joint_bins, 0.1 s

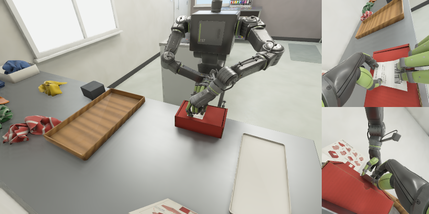R joints 60 2 -107 85 -37 -93 106, 538 89 957, 87 1 -49, 49 5 87, 0, tips 14 42 124, 23 53 125, 5 52 125, -10 43 56, -22 42 51. L joints 78 26 -84 61 97 -51 -29, 627 93 947, 1 -1 -100, -54 84 -1, 36, tips 15 -20 124, 24 -71 125, 6 -72 125, -10 -40 66, -21 -39 60. Torso joints 468. Base. Camera 1231 241 1450, -69 -40 -60, -46 89 -6

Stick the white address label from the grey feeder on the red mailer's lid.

128 128 128 128 128 128 128 1 128 128 128 128 128 128 128 128 128 128 128 128 128 128 128 128 128 128 128 128 128 128 101 128 128 128 128 128 128 129 127 128 128 128 128 128 128 128 128 128 128 128
